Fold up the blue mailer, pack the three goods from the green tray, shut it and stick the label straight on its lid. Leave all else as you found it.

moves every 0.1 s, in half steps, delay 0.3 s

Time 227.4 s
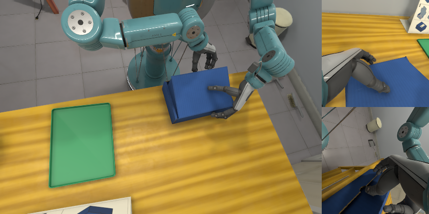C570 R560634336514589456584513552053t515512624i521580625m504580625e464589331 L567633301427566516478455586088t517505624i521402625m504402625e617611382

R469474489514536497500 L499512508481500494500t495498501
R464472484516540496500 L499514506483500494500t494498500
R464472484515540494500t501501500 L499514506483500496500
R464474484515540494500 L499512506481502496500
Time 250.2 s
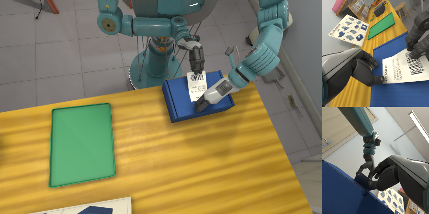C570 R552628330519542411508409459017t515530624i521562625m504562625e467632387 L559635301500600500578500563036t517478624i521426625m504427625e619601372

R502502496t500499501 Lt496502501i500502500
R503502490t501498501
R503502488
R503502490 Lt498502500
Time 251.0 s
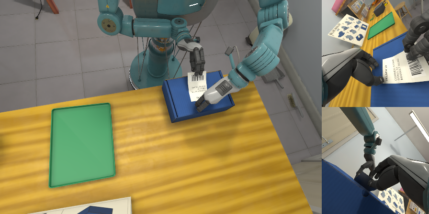C570 R553628328518542411508409459016t515531624i521562625m504562625e468632386 L559635301500600500578500563036t514478624i521428625m504427625e619600372

Lt500503501
hold
Rt500503500i500498500m500497500
R500504498t500505500i500495500m500495500
R500506500t500505500m500495500
R502508500t500505500i500495500m500495500 Lt500503500
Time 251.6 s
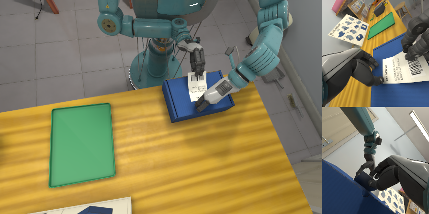C570 R553628328518542411508409459016t515531624i521562625m504562625e468632386 L559635301500600500578500563036t514479624i521427625m504427625e619600372

R502508500t500505500i500495500m500495500
R500508500t500505500i500495500m500495500 Lt501504500
R500506500t500505500i500495500m500495500
R500504500t500504499i500497499m500498499 Lt501503501
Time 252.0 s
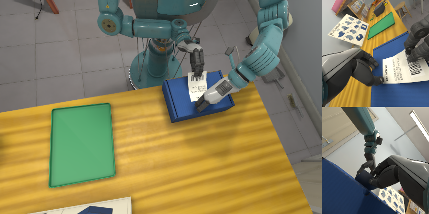C570 R553630328519542411508409459005t515537625i521557625m504556625e468632386 L559635301500600500578500563037t514479624i521427625m504427625e619600372

Rt501511496i499493497m500496498
R500502498t502518492i499489495m500494496
Rt502519492i499488495 Lt501504501
Rt502519492i499488495m501493497 Lt501504501
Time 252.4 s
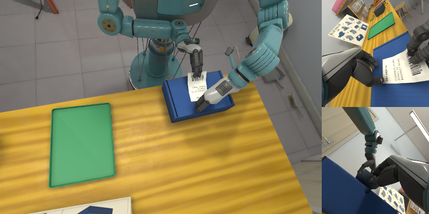C570 R553630328519542411508409459000t515540625i521553626m504553626e468632387 L559635301500600500578500563037t514479624i521427625m504427625e619600372

Rm501493497
hold
hold
hold
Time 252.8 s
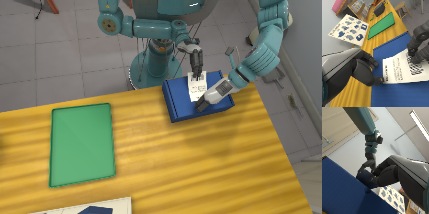C570 R553631328519542411508409459000t516542624i521552625m504552625e468632386 L559635301500600500578500563037t515479624i521427625m504427625e619600372

hold
Lt501505501
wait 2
R501492494
R503484490
R505480485 Lt502505500
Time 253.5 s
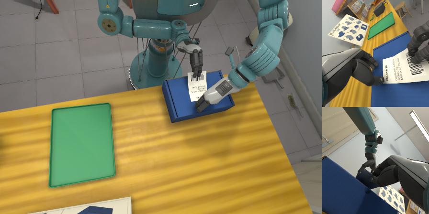C570 R553631328519542411509409459000t516541624i521552625m504552625e468632386 L559635301500600500578500563037t515479625i521427625m504427625e619600372

R505482485
R505482485
R505484485
R503488492
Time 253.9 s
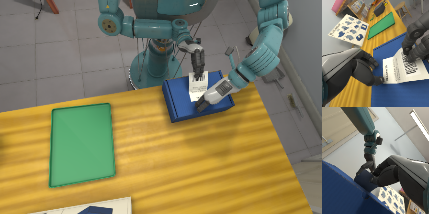C570 R553627326518542411508409459000t515541624i521552625m504552625e469632386 L559635301500600500578500563037t515479624i521427625m504427625e619600372

R500492496
R500492500
R500492500e499496492
hold
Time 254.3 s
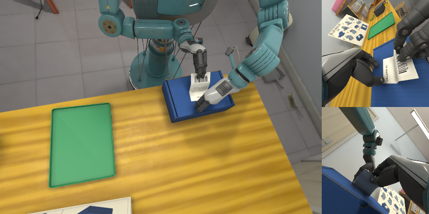C570 R554625323518542411509409459000t515541624i521552625m504552625e470632384 L559635301500600500578500563037t515480624i521427625m504427625e619600372

R500496500
Lt501504501
hold
hold
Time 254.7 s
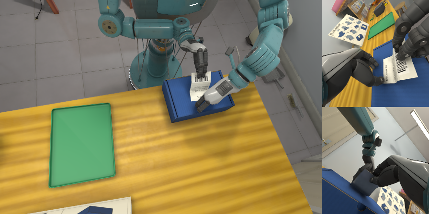C570 R554623323518542411509409459000t515541624i521552625m504552625e469631383 L559635301500600500578500563037t515480624i521427625m504427625e619600372

hold
hold
R500500502
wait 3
R500492500
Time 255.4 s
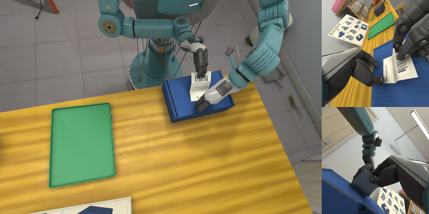C570 R554623323518542411509409459000t515541624i521552625m504552625e469631383 L559634301500600500578500563037t515479624i521427625m504427625e619600372

R498486502
R498484502
R500484502
R500484502 Lt501504501
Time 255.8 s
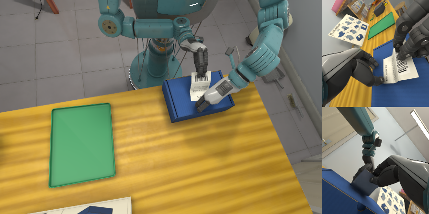C570 R554623324518542411509409459000t515541624i521552625m504552625e469631383 L559634301500600500578500563037t515479624i521427625m504427625e619600371

R500484500 Lt500502501
R500484500
R500486500 Lt500502501
R500492500 Lt501502500
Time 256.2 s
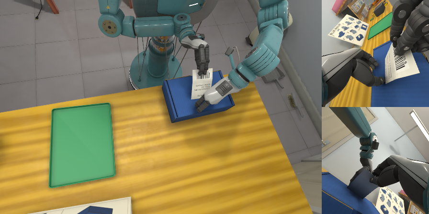C570 R554619324518542411508409459000t515542624i521552625m504552625e470631383 L559635301500600500578500563039t515481625i521427625m504427625e619600372

Lt501501500
hold
hold
L502502502
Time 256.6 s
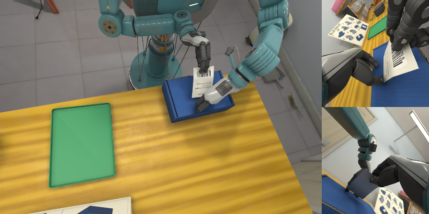C570 R554616324518542411508409459000t515542624i521552625m504552625e470631383 L559635301500600500578500563038t515480625i521427625m504427625e619600372

L504492500500502500500
L504482498498508502500t501500500i500501500
L504474496498516502500t500499499
R503500492500498500500 L503476494500522500500
R504502479500496500500t501518493 L503476490500524500500
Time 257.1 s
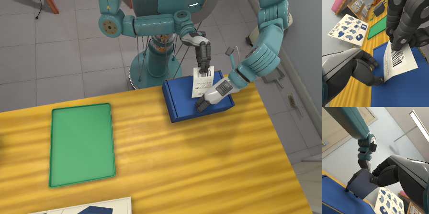C570 R554616324518542411508409459000t515542624i521552625m504552625e470631383 L560634301501600500578499562039t516481625i521426625m504427625e619600372

R503504474500494500500 L505480487500526502500t499499500
R503504476500494500500 L507480487500526502500
R503504476500494500500 L505480485498526502500
R504502477500496500500 L505482485498524502500
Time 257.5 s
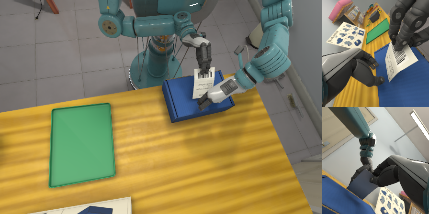C570 R554616322520542412509409459000t515542624i521552625m504552625e470631382 L560629299500600500586500551037t516480624i521427625m504427625e619596369

R503502486 L503488492500514500500
R501500494 L502496498
hold
L500502500500500500500
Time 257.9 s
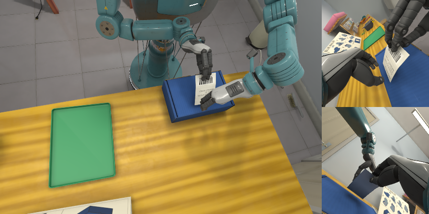C570 R555617317523542412511409459000t515542624i521552625m504552625e469629379 L561625296498600499594502534037t515479624i521427625m504427625e616591365

hold
hold
hold
hold
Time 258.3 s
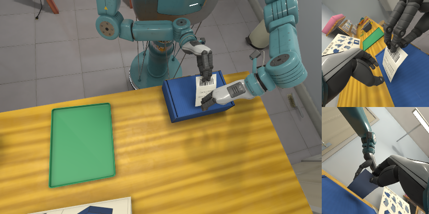C570 R555617316523542412511409459000t515542624i521552625m504552625e469629378 L562625296498600500595502531037t515479624i521427625m504427625e615590364

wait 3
R502506498
R504512496
R506514495
R504512496
R500516504
R497520512
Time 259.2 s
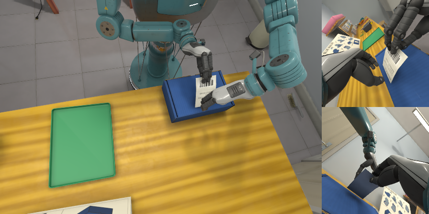C570 R556619316523542412511409459000t515542624i521552625m504552625e469629378 L562625296498600500595502532037t515479624i521427625m504427625e615590364

R496524517502500502500e492502505
R495524515506500501500 L498502502
R497524512510500501500 L495506511
R497524512512500503500 L492510523
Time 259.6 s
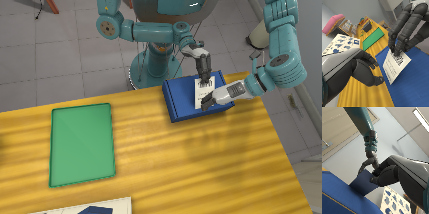C570 R556622317523542412511409459000t515542624i521552625m504552625e469630379 L562625296498600500595502532037t515479624i521427625m504427625e615590364

R499524510513500505500 L491512529
R499524508512500503500 L489512531
R499524506514500503500 L489512531
R498524504512500503500 L491512529
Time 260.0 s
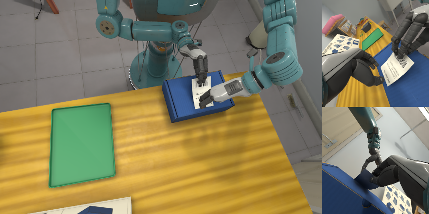C570 R555628320522549416512413453000t515542624i521552625m504552625e468630381 L561626299499600499595502532037t515479624i521427625m504427625e616592365

R498516502508500503500 L494508519
hold
hold
L500500500
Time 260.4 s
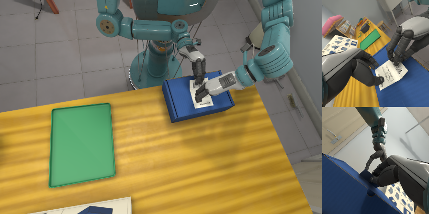C570 R555633321521557420514418445000t515542624i521552625m504552625e468631383 L558629305499600499595502532037t515479624i521427625m504427625e619596369

hold
hold
L499520506
L497536512
L497536510
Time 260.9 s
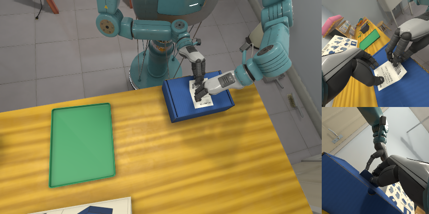C570 R555633321521557421515418444000t515542624i521552625m504552625e468631383 L558629306498600500595502532037t515479624i521427625m504427625e619597369

L498522504
L500516500
R500500500 L500518500
hold
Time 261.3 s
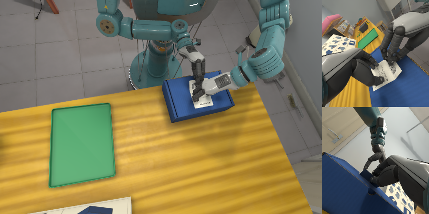C570 R555633321521557421515418444000t515542624i521552625m504552625e468631383 L558634307498600500595502532037t515479624i521427625m504427625e619600371

hold
L500514502
hold
hold
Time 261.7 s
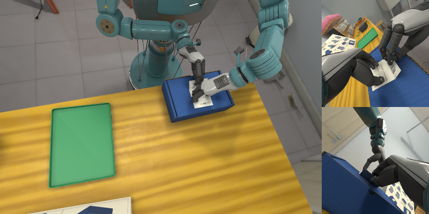C570 R555634321521558421515418444000t515541624i521552625m504552625e468631383 L558635307499600499595501532037t515480624i521427625m504427625e619600371

R500494500t500509497i500494498m500497499
R502492498t500501500i500499500m500499500 Lm500499500
R502490496t500499500i500501500m500501500
R502492498t500499500i500502500m500502500
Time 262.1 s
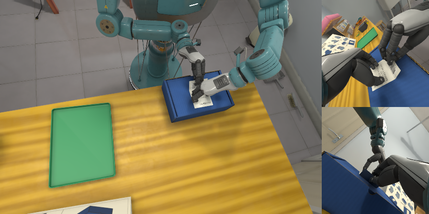C570 R555634321521558421515418444000t515541624i521552625m504552625e468631383 L558635307499600499595501532037t515480624i521427625m504427625e619600371

R502492498t500499499i500503499m500503499
R500494496t500499499i500504500m500504500
R500496498t500494499i500509500m500509500 Lm499499501
R500498500t500494499
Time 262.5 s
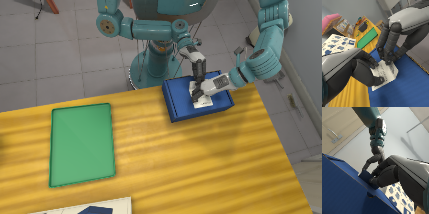C570 R555632321521557421515418444001t515537625i521553625m504553625e468631383 L558635307499600499595501532037t515480624i521427625m504427625e619600371

Rt500495499
Rt500497499 Lt500499501
hold
Rt500501499
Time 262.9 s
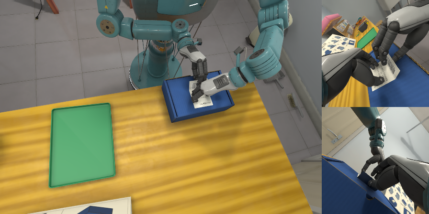C570 R555631320521557421515418445017t515530625i521561625m504561625e468631382 L558635307499600499595501532037t515480624i521427625m504427625e619600371

Lm501499500
R498500504t500503500
R497498508
R497498510t500504500 Lm500501500
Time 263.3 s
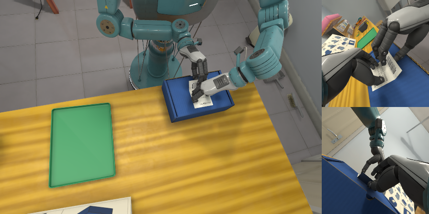C570 R555631320521557421515418445020t515527624i521563625m504562625e468631382 L558635307499600499595501532037t515479625i521427625m503427626e619600371

R497496510
R497494512t500505499
R497494514 Lt499500500
R498494516t499505499 Lt499500499
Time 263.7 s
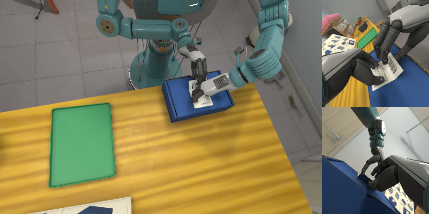C570 R555632321521557421515418444020t516528625i521563625m504562625e468631383 L558635307499600499595501532037t515479625i521427625m504427626e619600371

R498492516t499505499
R497494512 Lt498499499
R498502502t500499500 Lt498499500m500499500
R500502500
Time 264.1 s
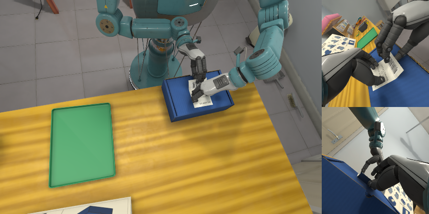C570 R554631323521557421515418445017t515531624i521563625m504562625e467631384 L558635307499600499595501532037t516480624i521427625m504427625e619600371

hold
Lt497499500
hold
hold
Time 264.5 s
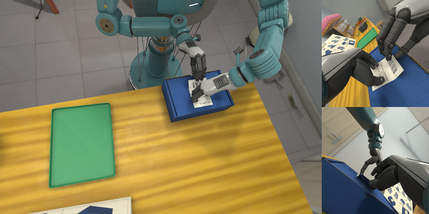C570 R554631325521557421515418445016t515531624i521563625m504562625e467631385 L558635308499600499595501532037t516480624i521427625m504427625e619600372

hold
R500502496
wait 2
R502500498 Lt496499501
Lm500499501
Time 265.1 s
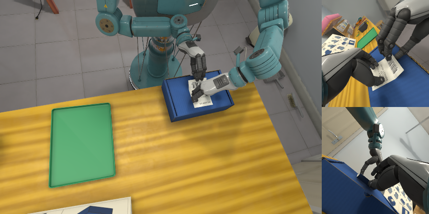C570 R554631325521557421515418445017t515531624i521563625m504562625e467631385 L558635308499600499595501532037t516480624i521427625m504427625e619600372

hold
R500502500 Lt496499500
R498502504 Lm500501500
R497500508
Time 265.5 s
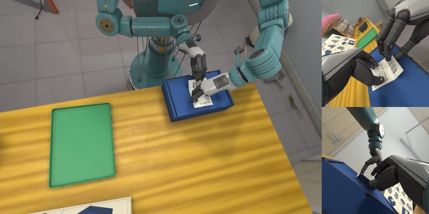C570 R554631324521557421515418445017t515531624i521563625m504562625e467631385 L558635308499600500595501532037t515479625i521427625m504426625e619600372

R497500508
R497500510
R495498515 Lt496499499
R496498519
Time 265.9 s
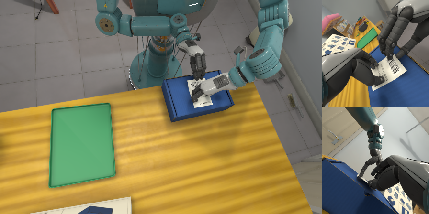C570 R554630326521557421515418445017t515531624i521563625m504562625e467632385 L558635308499600500595501532037t515479625i521427625m504427626e619600371

R496496519
R497498514
R499500508 Lm501500500
Lt496498500
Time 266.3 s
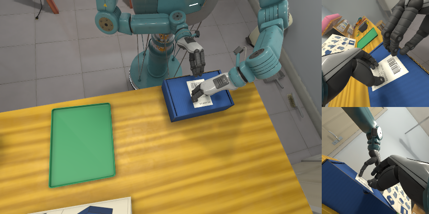C570 R553630329521557421515418444017t515531624i521563625m504562625e466632387 L558635308499600499595501532037t515480624i521427625m504427625e619600372

Lm500499500
Lt496498500m500499500
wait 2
R467482487t500494500i500506500m500507500e466490485 L502502498
R431466477t500488500i500512500m500512500 L502492496
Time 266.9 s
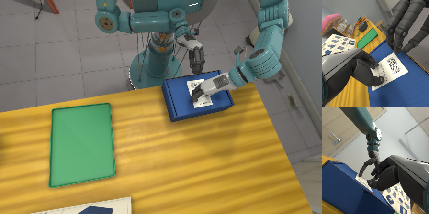C570 R552630331521557421515418445017t515531624i521563625m504562625e465632389 L558635308499600500595501532037t515479624i521427625m504427625e619600372

R414466467t500489500i500511500m500511500 L504484481
R414476465 L507482469t502501500
R413482461t500497500 L507496475t503501500
R413486459 L503514490
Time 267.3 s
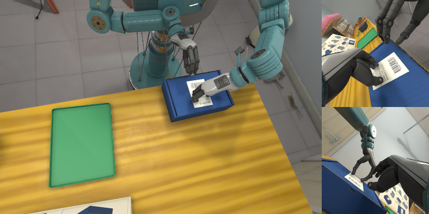C570 R543625328521558421515418444032t515523624i521571625m504571625e459630387 L558634307499600500595501532036t512478624i521427625m505427625e619600371

R413486459 L500522498t502501500
R415486461 L500522500
R415488459 L500516500
R419490460 L500514502
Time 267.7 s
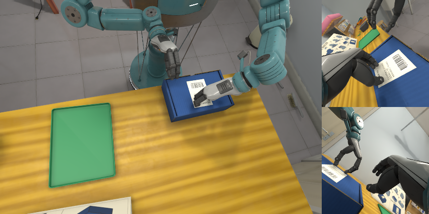C570 R525621320521558421515418444041t515519624i521575625m504575625e440622384 L559634303498600500595502532037t514479624i521427625m505427625e617598369

R449492475 L500504502
L499492508
R500500498 L494482537t501499501
R500500500 L485476568e539516528
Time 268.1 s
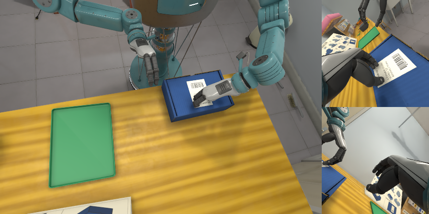C570 R508619312521557421515418445041t515519624i521575625m504575625e424609382 L559635303499600499595501532038t515480624i521427625m504427625e617598369

Re499496494 L479486587
L479500585
L487514554
L496522521
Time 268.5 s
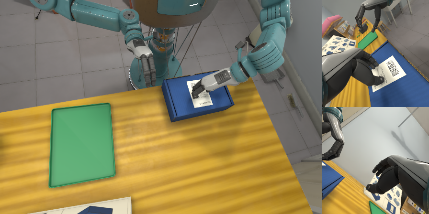C570 R507618311521557421515418444041t515519624i521575625m504575625e422607382 L557631312499600499595502532037t515479625i521427625m505427625e621600372

L500524502
L500522498
L500514500
L500512500t499500499
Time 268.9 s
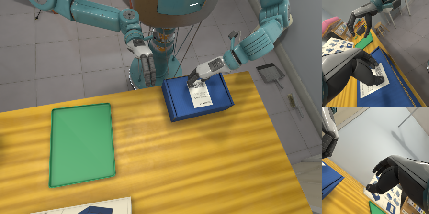C570 R507618311521557421515418445041t515519624i521575625m504575625e422606381 L555634322498600499595502532037t515479625i521427625m505427625e625604378

hold
hold
hold
L500486500m499500500
